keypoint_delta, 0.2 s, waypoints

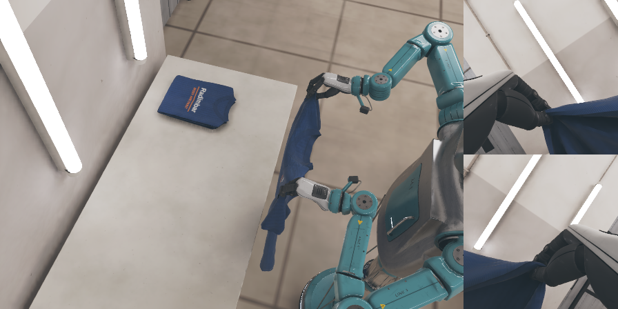R 307 1068 977, -65 76 5, -71 -63 32, 0, tips 14 39 125, 22 49 125, 4 47 125. L 197 1069 608, -58 76 31, 77 63 -11, 0, tips 15 -39 125, 22 -50 126, 4 -47 124. Base. Camera 1726, 3 83 56, 100 -4 0

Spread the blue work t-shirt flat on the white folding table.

R500520500t506539478i496473485m502487493 L500520500500499500500499500t505459477i495528485m501510494
